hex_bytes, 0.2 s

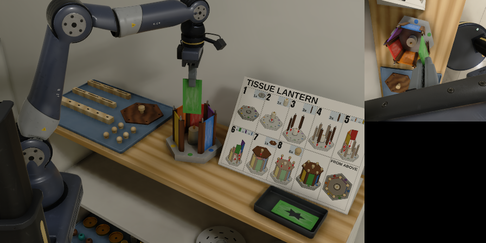R 34 556 1123, 0 100 1, -17 1 -98, 3. Base. Camera 842, 0 53 85, 100 -1 0

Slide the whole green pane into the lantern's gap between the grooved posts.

7E980B8737FA8137FFFFF800800800
